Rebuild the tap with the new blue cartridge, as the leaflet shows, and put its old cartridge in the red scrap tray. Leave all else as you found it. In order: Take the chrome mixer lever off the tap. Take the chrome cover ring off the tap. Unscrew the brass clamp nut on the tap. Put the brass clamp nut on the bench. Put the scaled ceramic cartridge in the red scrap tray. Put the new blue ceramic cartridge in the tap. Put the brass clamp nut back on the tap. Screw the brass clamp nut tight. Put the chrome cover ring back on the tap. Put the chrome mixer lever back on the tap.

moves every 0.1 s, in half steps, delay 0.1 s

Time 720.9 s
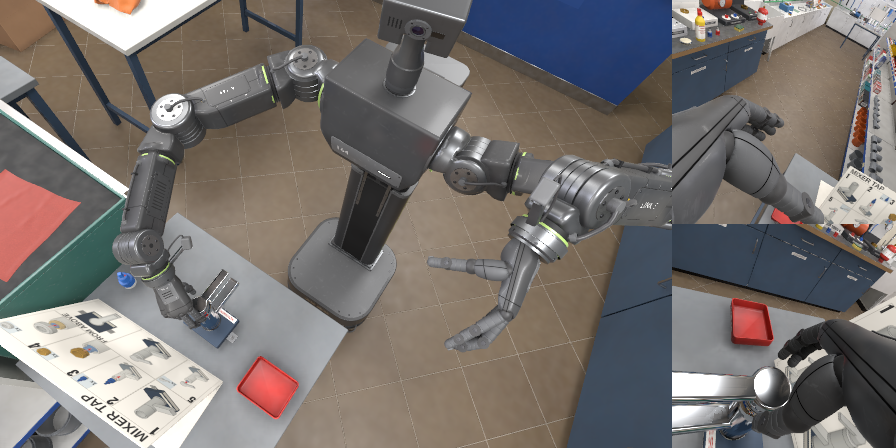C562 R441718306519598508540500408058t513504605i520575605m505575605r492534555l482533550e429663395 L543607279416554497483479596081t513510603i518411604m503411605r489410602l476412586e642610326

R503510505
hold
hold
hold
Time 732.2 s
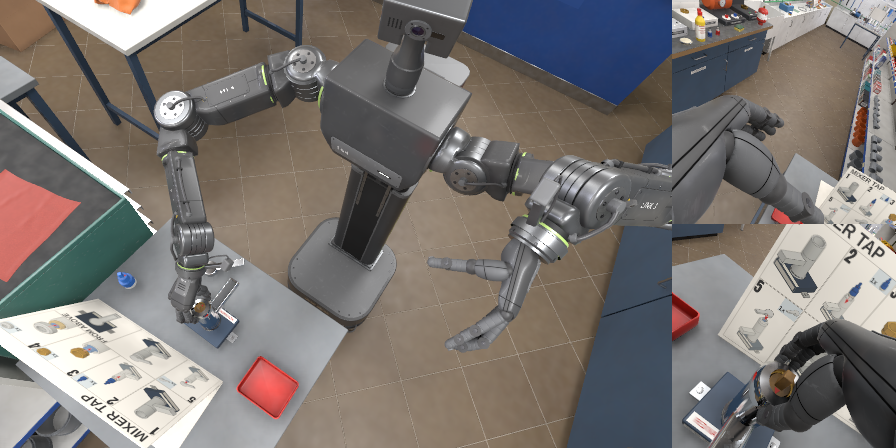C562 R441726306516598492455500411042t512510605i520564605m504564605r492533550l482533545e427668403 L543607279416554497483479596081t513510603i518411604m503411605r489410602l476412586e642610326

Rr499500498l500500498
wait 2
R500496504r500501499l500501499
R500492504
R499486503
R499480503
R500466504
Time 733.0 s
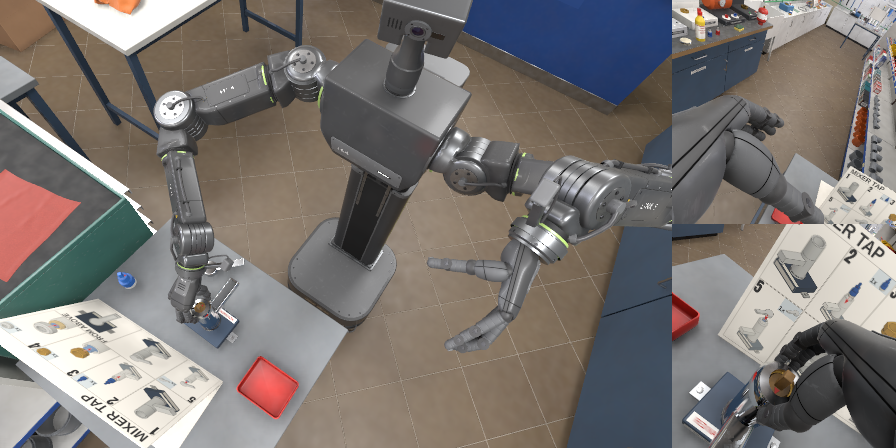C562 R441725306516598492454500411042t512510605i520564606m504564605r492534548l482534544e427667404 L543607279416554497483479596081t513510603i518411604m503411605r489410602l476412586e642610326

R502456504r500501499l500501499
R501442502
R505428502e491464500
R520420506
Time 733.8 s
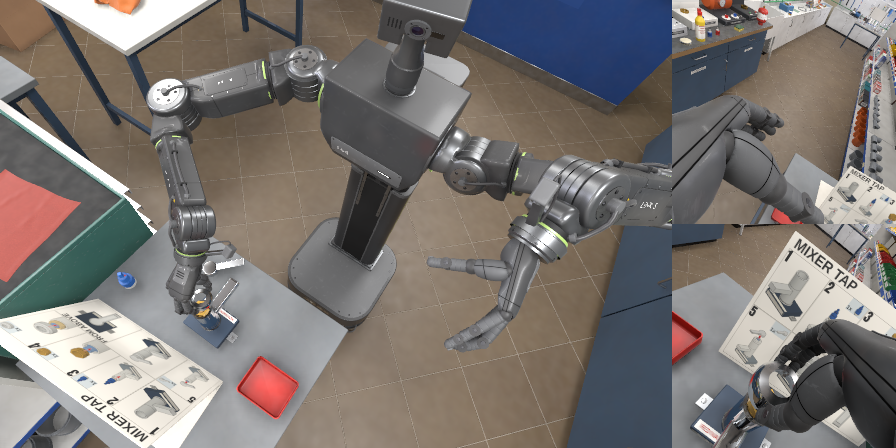C562 R447709308515598491454499411042t512509605i520564606m504563605r492535547l482535543e426662404 L543607280416554497483479596081t513510603i518411604m503411605r489410602l476412586e642610326

R595602523
R595612523e526564476
R595616523
R595616523
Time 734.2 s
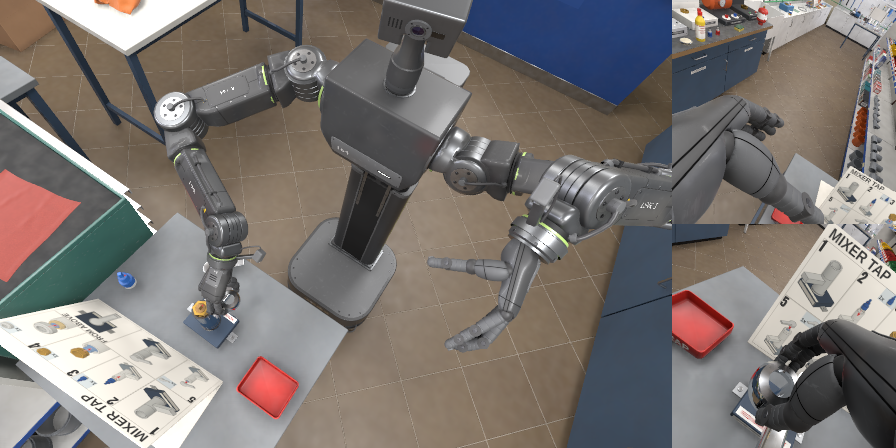C562 R464727311515598492454500411042t513509605i520564606m504563605r492535547l482535543e429671401 L543607279416554497483479596081t513510603i518411604m503411605r489410602l476412586e642610326

R593618522
R580620519
R566622517500502500500e549574483
R546614513e545562487
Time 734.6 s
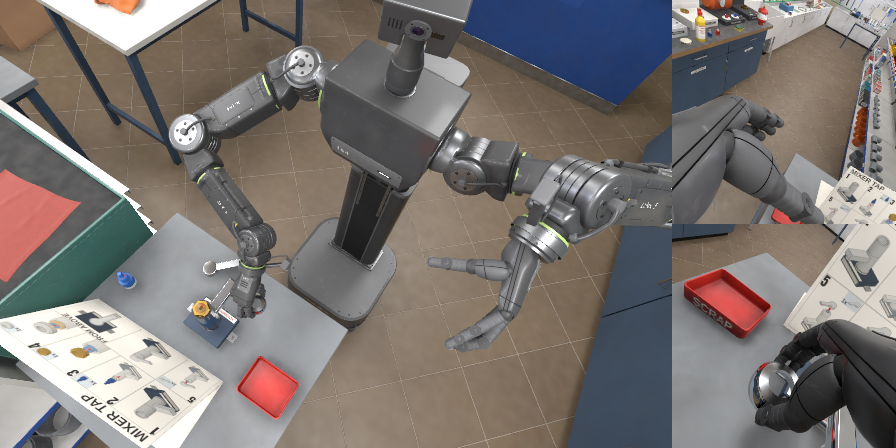C562 R476745314515598492454500411042t513509605i520564606m504563605r492535547l482535543e436684398 L543607279416554497483479596081t513510603i518411604m503411605r489410602l476412586e642610326

R529600510t502540487m501479493r500501500
R514576506
R506554504
R502532504
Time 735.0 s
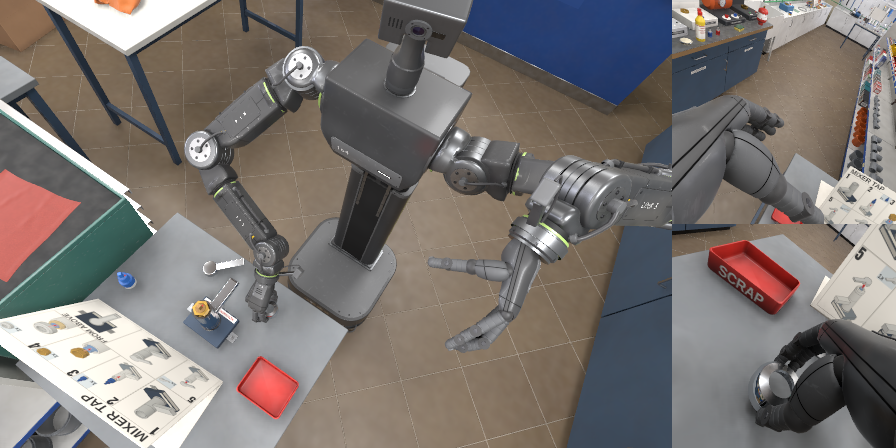C562 R480759314516598492454500411042t511509605i520563606m505564606r492536547l482535543e441690397 L543607279416554497483479596081t513510603i518411604m503411605r489410602l476412586e642610326

hold
hold
hold
hold
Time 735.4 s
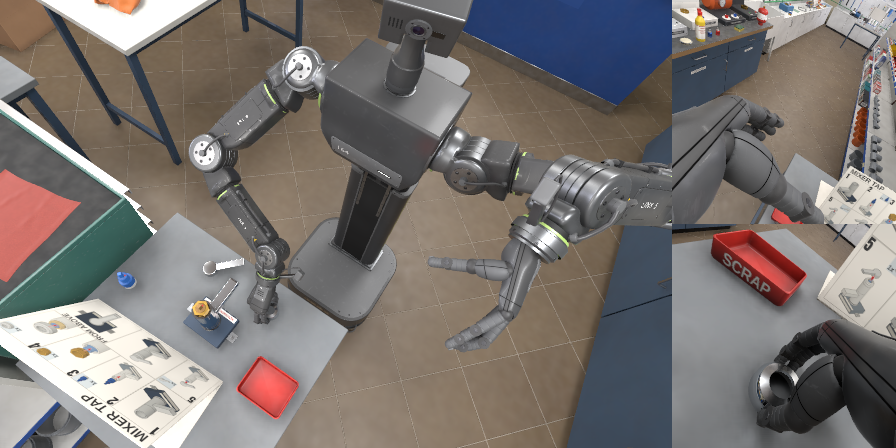C562 R480761314515598491454499411042t511509604i520563606m505564605r492536547l482535543e442691397 L543607279416553497483479596081t513510603i518411604m503411605r489410602l476412586e642610326

Rt503532493i498483496m500484495
Rt501511499i499494499m500494499
Rt500499500i500501500m500501500
Ri500502500
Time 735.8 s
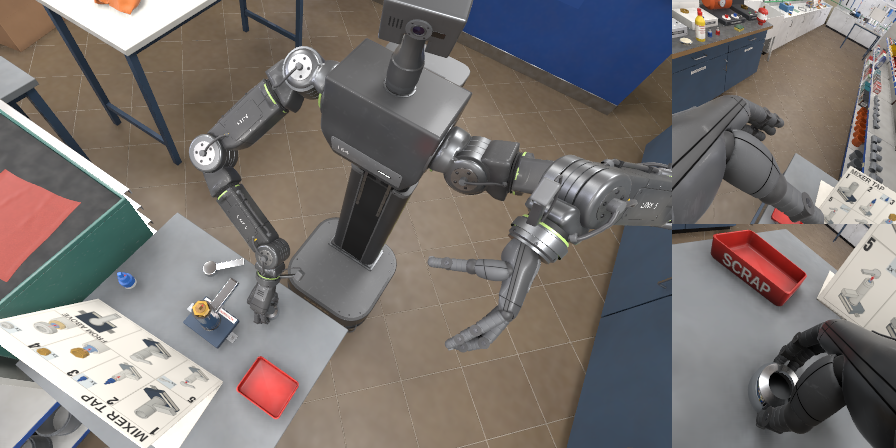C562 R480761314515598491454499411044t511506604i520563606m505564605r492536547l482535543e442691397 L543607279416554497483479596081t513510603i518411604m503411605r489410602l476412586e642610326

Rt500499500i500502500m500503500
Ri500503500m500503501
Rt500497500i500505500m500507501r500499501l500499501
Rt501498500i500506500m500510501r500499504l500500502
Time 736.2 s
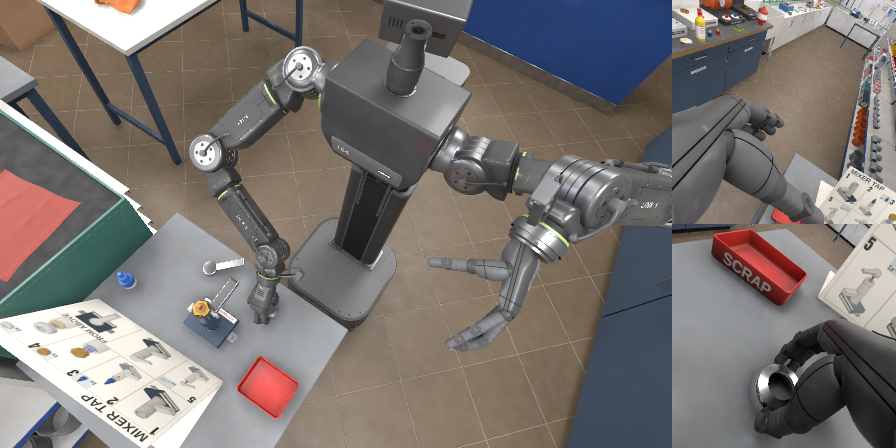C562 R480761314515598491454500411049t511504604i520567606m505565605r492536547l482535543e442691397 L543607279416554497483479596081t513510603i518411604m503411605r489410602l476412586e642610326

Rt502501500m501512501r500499503l500499503
Rt501503500m501510501r500499506l501499505
R499498503t501503500m501508501
R499482503l500499503
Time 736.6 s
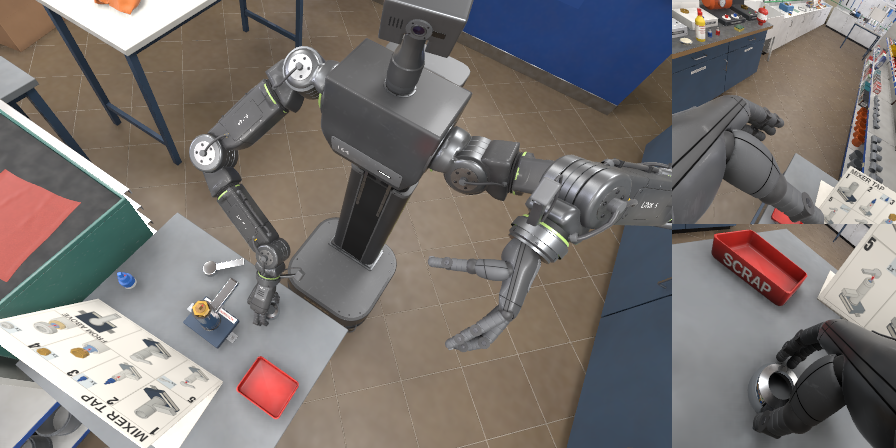C562 R480761314515598491454499411054t512505604i520571606m506574605r492534554l482533548e442691397 L543607279416554497483479596081t513510603i518411604m503411605r489410602l476412586e642610326

R498458501500498500500r500500502
R493426499500494500500t500501500m500499500l500500501e470460499
R484402499500488500500m499495500e461444501
R467386496501484502500e452426506
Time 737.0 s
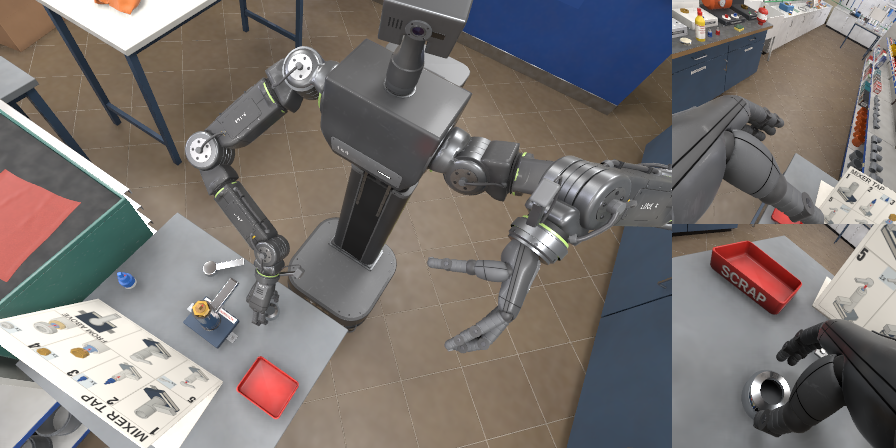C562 R479750314515598492457499410054t512506604i520571606m505574606r492534555l482533550e439687397 L543607279416553497483479596081t513510603i518411604m503411605r489410602l476412586e642610326

R450378493501480502500m500496500e448416512
R430378489501480502500e450410515
R417382485501480502500e452408521
R407386483500480500500
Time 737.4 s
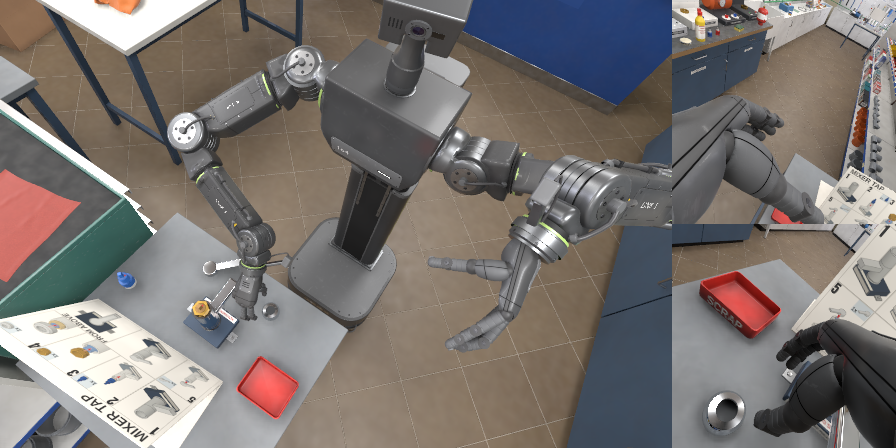C562 R470734312515599494465499406052t512507604i520571606m506572606r492534555l482533550e431674399 L543607279416553497483479596081t513510603i518411604m503411605r489410602l476412586e642610326

R405388482500478500500
R405388482500478500500
R403392483501478502500
R400416482501474502500
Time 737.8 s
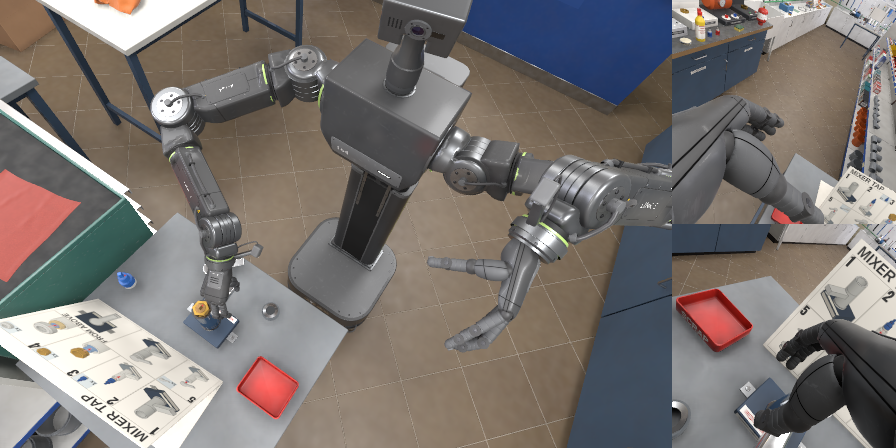C562 R456718309515599496476500403052t512507604i520571606m506572606r492534555l482533550e426662403 L543607279416553497483479596081t513510603i518411604m503411605r489410602l476412586e642610326

R399448480501470502500
R419498484501470502500
R446542489498474501500
R471564496498482501500e507524488
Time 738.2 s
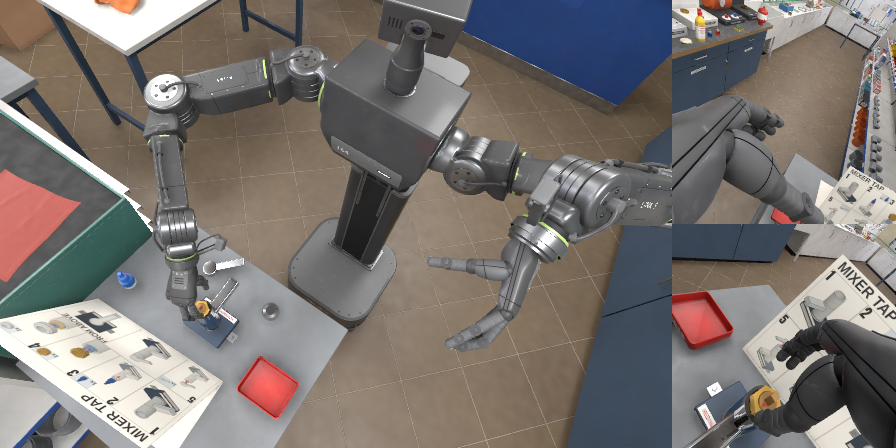C562 R442715306515599499493500400052t512507604i520571606m506572606r492534555l482533550e425658403 L543607279416554497483479596081t513510603i518411604m503411605r489410602l476412586e642610326

R489568501e507524488
R496558502
R500548504
R502532504
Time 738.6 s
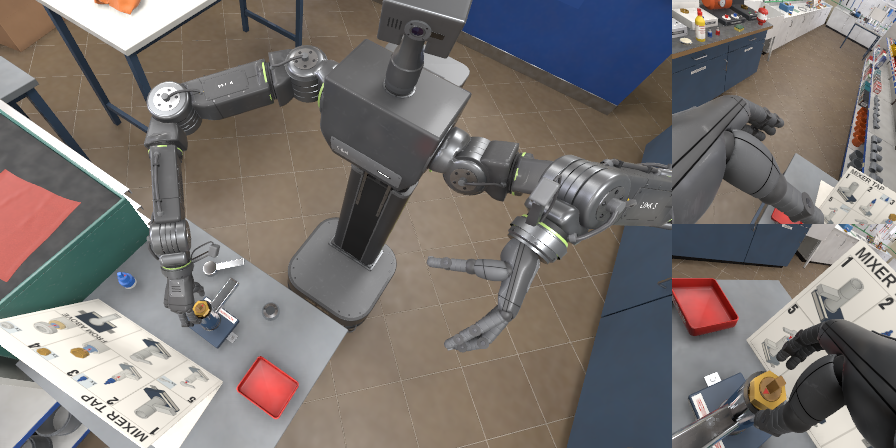C562 R441724306514599499495500400052t512507604i520571606m506572606r492534555l482533550e426662402 L543607279416554497483479596081t513510603i518411604m503411605r489410602l476412586e642610326

hold
hold
hold
hold
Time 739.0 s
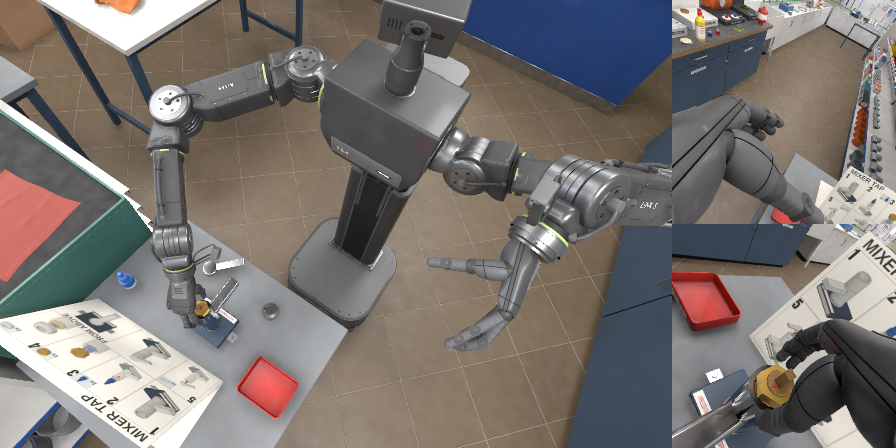C562 R441726306514599499495500400052t512507604i520571606m506572606r492534555l482533550e426663402 L543607279416554497483479596081t513510603i518411604m503411605r489410602l476412586e642610326

hold
Rt500505500i500496500m500495500
hold
Rt500505500i500495500m500495500
Rt500504500i500495500m500494500
Rt500504500i500495500m500494500
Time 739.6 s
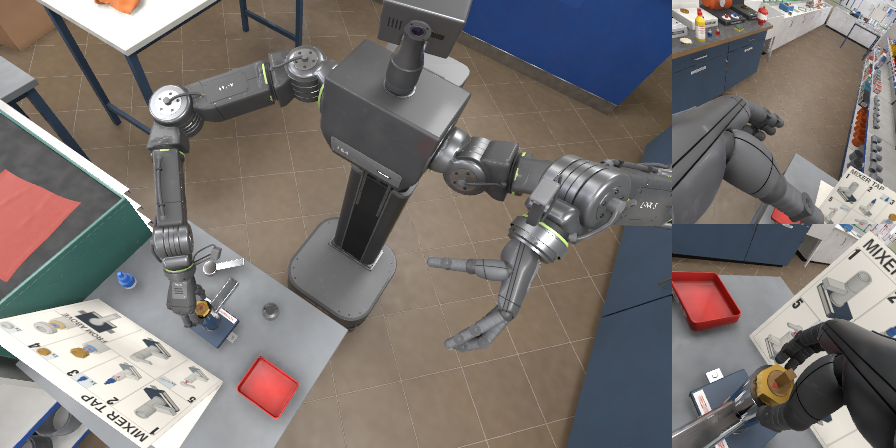C562 R441726306514599499495500400041t513512604i520566606m506565606r492534555l482533550e426663402 L543607279416554497483479596081t513510603i518411604m503411605r489410602l476412586e642610326

Rt500504500i500494500m500494500
Rt500504500i500494500m500498499
Rt500504500i500494500
Rt500499500i499498500m500498499
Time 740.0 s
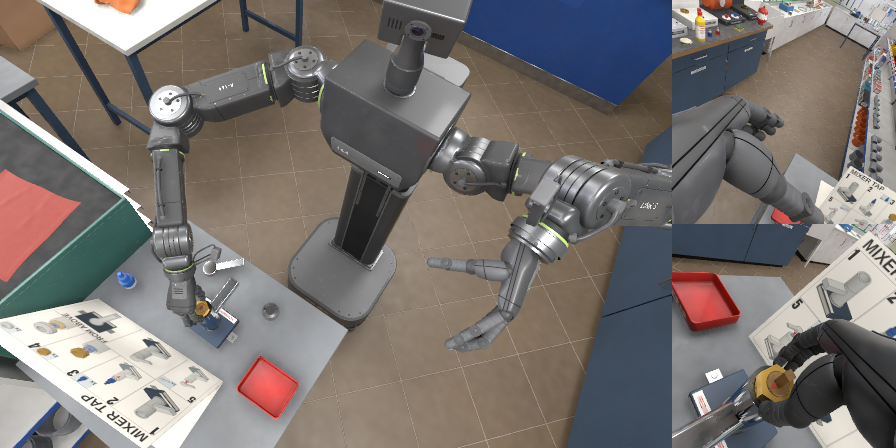C562 R441726306514599499495500400033t513516605i520560606m506563606r492534555l482533550e426663402 L543607279416554497483479596081t513510603i518411604m503411605r489410602l476412586e642610326

Rt501507499i499495499m499493499r500500499
Rt501515497i499491498m499490498r500500497l500500498
Rt502521495i499488497m499487496
Rl501500498
Rt502521495i498488497m500486496r500500498l501501498
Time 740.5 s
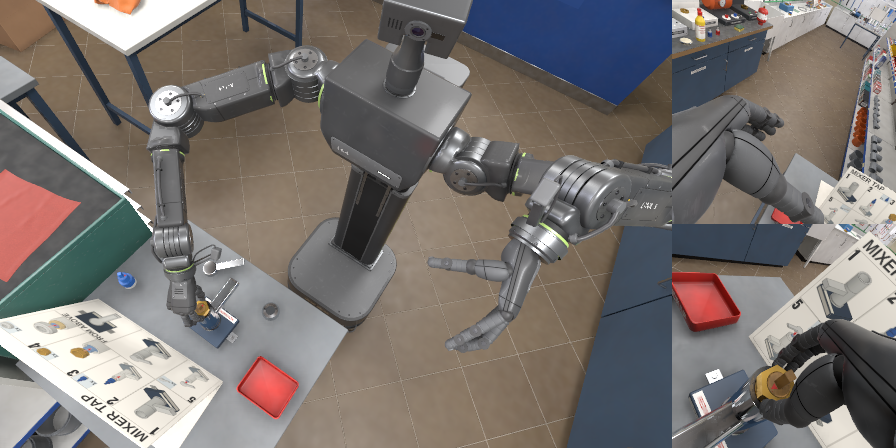C562 R441726306514599499495499400031t512517604i520559606m505563606r492534553l482533548e426663402 L543607279416554497483479596081t513510603i518411604m503411605r489410602l476412586e642610326

Rr500500498
Rm500485495r500500498l500500498
Rr500500498l500500498
hold
Rt502521494r499500498l500500498
R499500503500490500500
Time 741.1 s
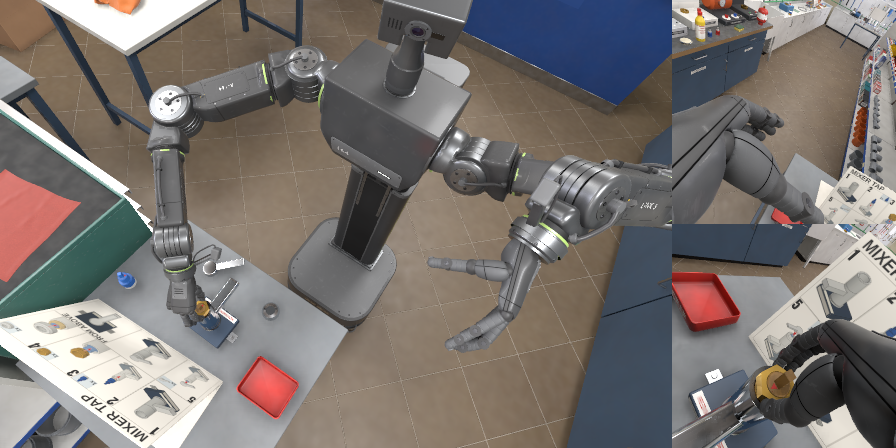C562 R441726306514599499495499400031t513517604i520559606m505563606r492534549l482534544e426663402 L543607279416554497483479596081t513510603i518411604m503411605r489410602l476412586e642610326

R499500503500476500500
R501498502500460500500i499488497r500501499l500501499
R501498502500452500500
R501498502500448500500
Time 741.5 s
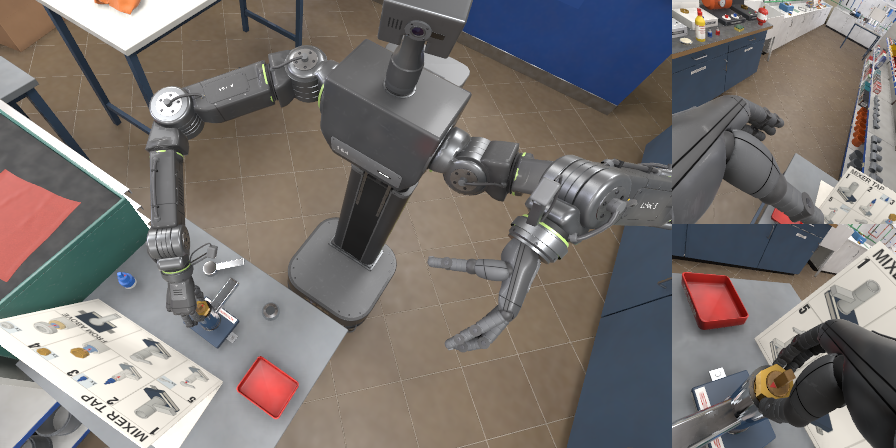C562 R441726306514599501511500401030t514518604i520559606m505563606r492534548l482535543e427664401 L543607279416554497483479596081t513510603i518411604m503411605r489410602l476412586e642610326

R504498503500446500500t500520494r500501499
R504498503500444500500
R504498503500444500500
R504498503500454500500
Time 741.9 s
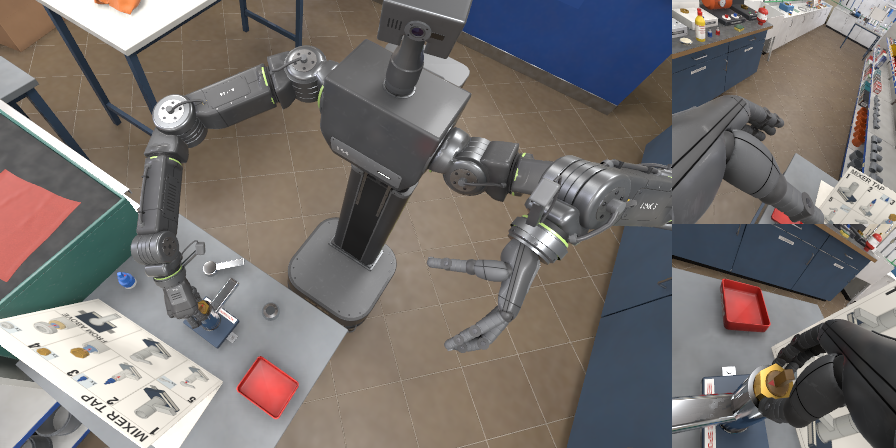C562 R441726306512599506542500409030t514518604i521559606m504563606r492535547l482535543e429667397 L543607279416554497483479596081t513510603i518411604m503411605r489410602l476412586e642610326

R502498504500468500500
Rt499520495r500501500
hold
hold
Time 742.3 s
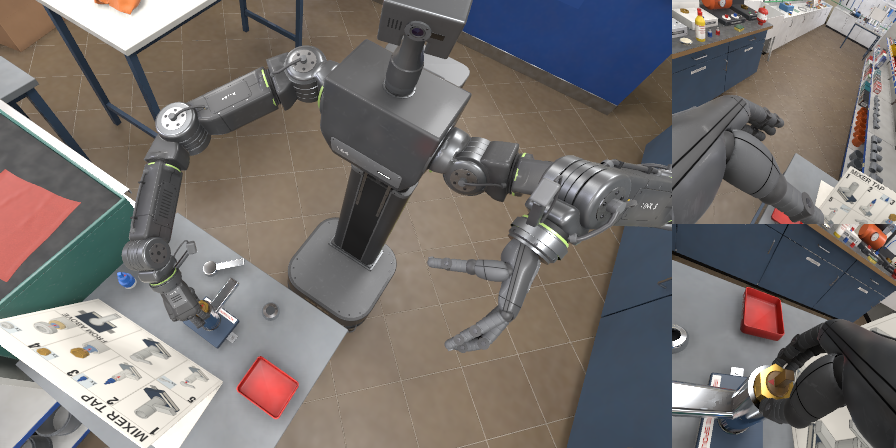C562 R441726306512599506551500414030t513517604i520558606m505562606r492536547l482535543e430668394 L543607279416554497483479596081t513510603i518411604m503411605r489410602l476412586e642610326

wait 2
Rt500511498i499494499m500493498
Rt500500499i500499500m500499500
Rt500499500i500501500m500501500
Rt500498500i500501500m500502500
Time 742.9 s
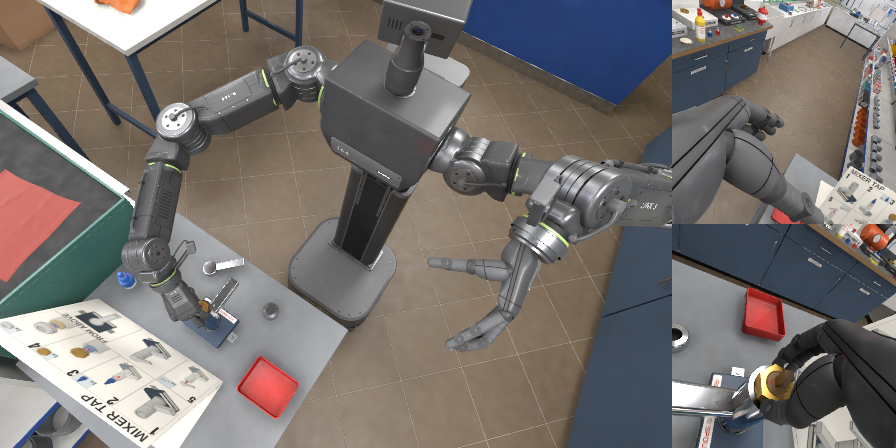C562 R441726306512599507551500414033t512516604i521560606m505563606r492536547l482535543e431668394 L543607279416554497483479596081t513510603i518411604m503411605r489410602l476412586e642610326

Rt500498500i500502500m500503500
Rt500497500i500502500m500503500
Rt500493500i499511499m500508500r500500501l500500502
Rt500488500i499514499m500512499r500498505l500499503
Rt500486500i499515499m500514499r500499504l500498505
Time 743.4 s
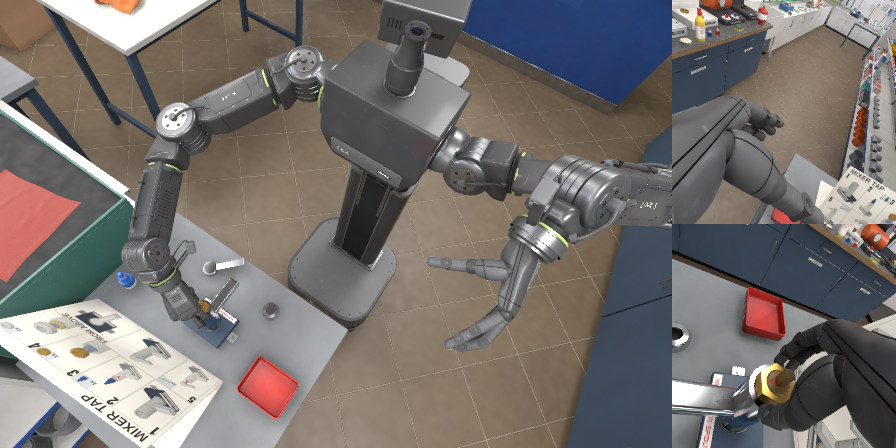C562 R441726306512599507551500414050t512508604i520571606m505572606r492535549l482534545e431668394 L543607279416554497483479596081t513510603i518411604m503411605r489410602l476412586e642610326

Rt500490500i500509500m500508500
Rr500500502l500500502
Rl501500501
R506498495r500500502l501500501
R514498482r500500502l500500501
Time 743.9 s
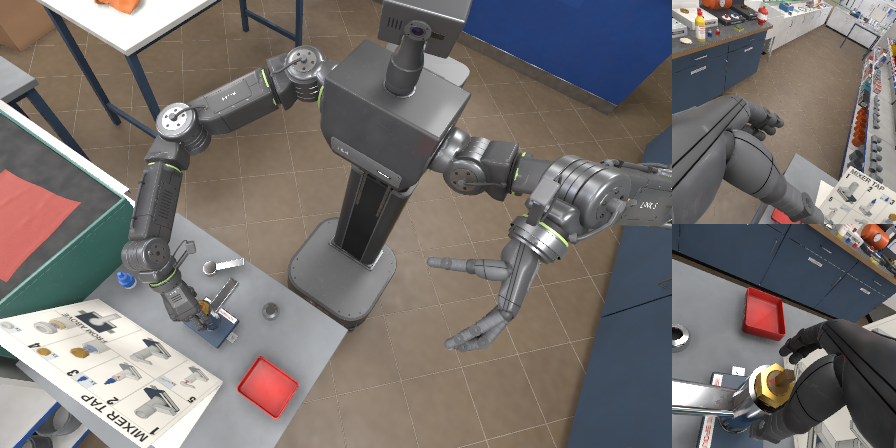C562 R441726306512599507551500414069t512498604i520580605m505580606r492535553l482533548e431668394 L543607279416554497483479596081t513510603i518411604m503411605r489410602l476412586e642610326

R513498467500502500500l500500501
R504498458500506500500l500500501
R497498453500508500500r500499501
R495498453500508500500
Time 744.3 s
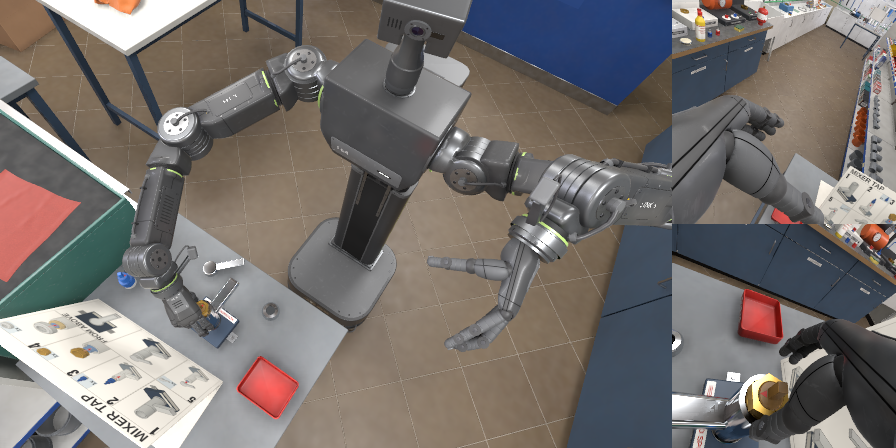C562 R442726301512599507550500413070t512497604i520580605m505580606r492535554l482533550e433668388 L543607279416554497483479596081t513510603i518411604m503411605r489410602l476412586e642610326

R504496458500508500500t500504501
R518496463498508501500t500506501
R529496473498510501500t502508502e510494480
R539498484498510501500t504509502e502490495
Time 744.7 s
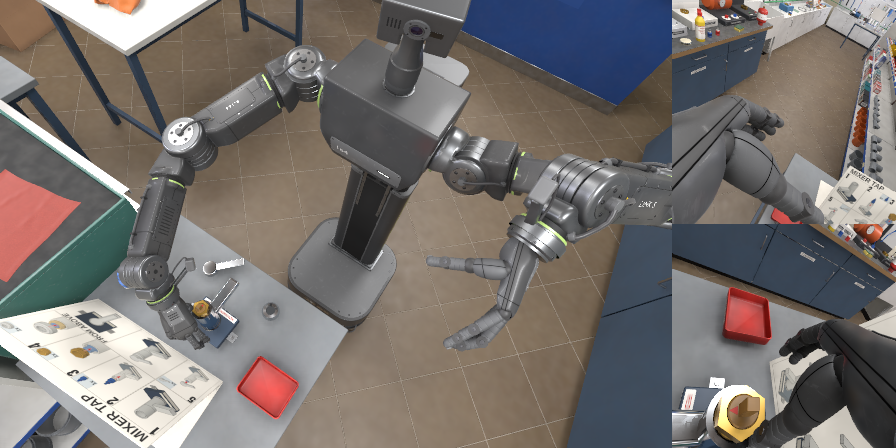C562 R442726295512599507546500411073t508494603i520580605m505580606r492534555l482533550e437668383 L543607279416554497483479596081t513510603i518411604m503411605r489410602l476412586e642610326

R540498501500510500500t507509502
R538498519500510500500t510506501
R527498533500510500500t511501501
R514498542500510500500t510496500
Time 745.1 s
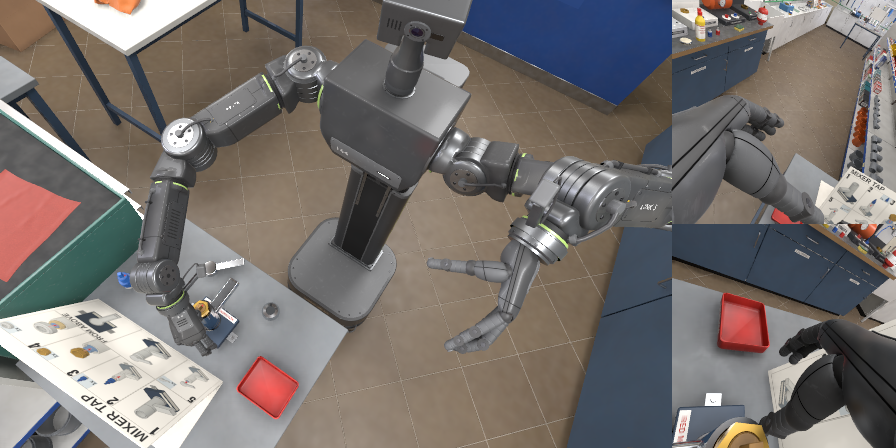C562 R448726294512599506542500409060t510508605i520580605m505580606r492534555l482533550e435666385 L544607279416554497483479596081t513510603i518411604m503411605r489410602l476412586e642610326

R495500545500510500500t506493500
R478500542499510498500t503491499
R466500530499510498500t499489499
R456500519500510500500t496489498
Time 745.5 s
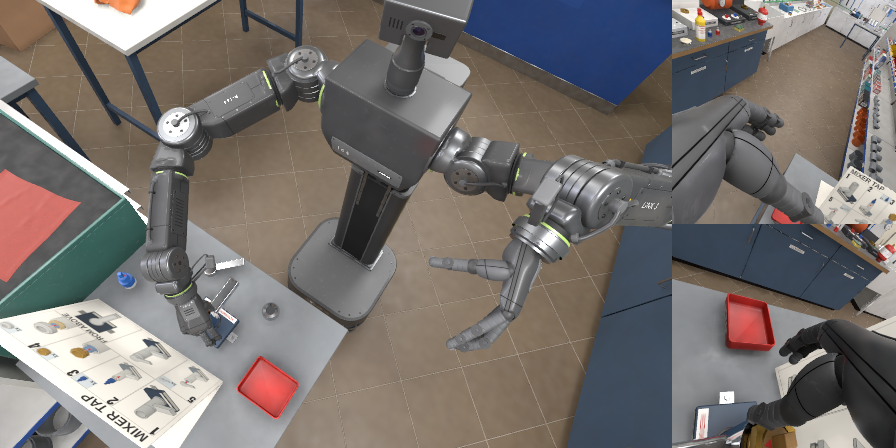C562 R448726299513599505537500407062t522505605i520580605m505580606r492534555l482533550e431666391 L544607279416553497483479596081t513510603i518411604m503411605r489410602l476412586e642610326

R454500502500508500500t493490498
R456500488500508500500t491494499
R467498474500508500500t490498500
R483498464500508500500t489503500
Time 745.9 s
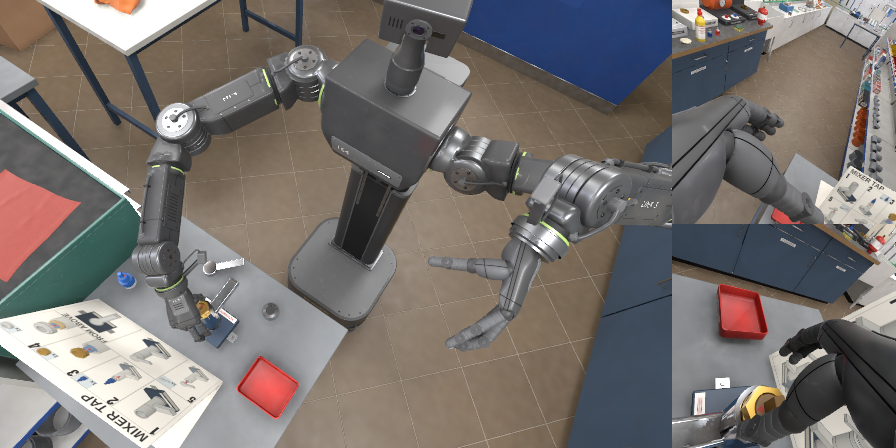C562 R441726300513599505532500405075t520492603i520580605m505580606r492534555l482533550e432666391 L543607280416554497483479596081t513510603i518411604m503411605r489410602l476412586e642610326

R499498461500510500500t490506500
R515498462498510501500t493508501
R529498473498510501500t498507501
R536498487498510501500t503507501
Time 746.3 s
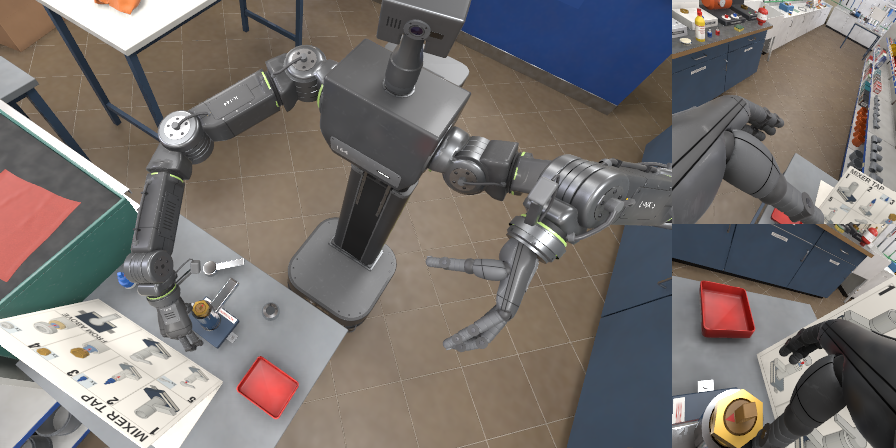C562 R441726293514599504527500404072t504495603i520580605m505580606r492534555l482533550e434666386 L543607279416554497483479596081t513510603i518411604m503411605r489410602l476412586e642610326

R539498503500508500500t506507502
R536498520500508500500t509504502e486486518
R527498533500510500500t512500502
R515498544500510500500t513495501
